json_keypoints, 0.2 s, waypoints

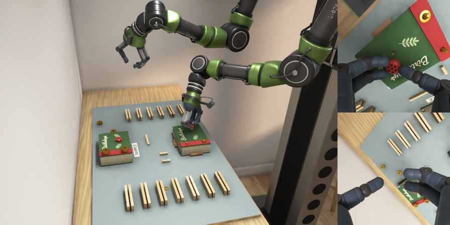R 619 -238 1101, 14 -17 -98, -79 58 -21, 30, tips 0 -24 129, 12 23 131, -12 23 131. L 415 -52 897, 0 1 -100, 69 72 1, 14, tips 0 16 129, 12 -16 131, -12 -16 130. Base. Camera 726 867 1484, -21 -85 -48, -97 23 1
{"right": {"points": [602.3, -218.0, 1218.4, 638.1, -252.6, 1106.4, 598.9, -223.8, 1096.0], "thumb": [0.0, -23.9, 129.4], "index": [11.5, 22.7, 130.6], "middle": [-11.5, 23.1, 130.9]}, "left": {"points": [414.4, -52.8, 1017.2, 426.8, -39.4, 897.4, 402.9, -64.2, 897.1], "thumb": [0.0, 15.9, 128.6], "index": [11.5, -15.6, 130.6], "middle": [-11.5, -15.7, 130.4]}, "base": [0.0, 0.0, 0.000]}

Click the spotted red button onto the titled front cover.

{"right": {"thumb": [0.0, -24.0, 129.3], "index": [11.5, 22.8, 130.5], "middle": [-11.5, 23.2, 130.9]}, "left": {"points": [412.1, -46.2, 1016.5, 417.0, -40.8, 896.3, 403.0, -55.3, 896.8], "thumb": [0.0, 12.5, 127.2], "index": [11.5, -11.8, 128.3], "middle": [-11.5, -11.0, 128.3]}, "base": [0.2, 0.1, 0.000]}
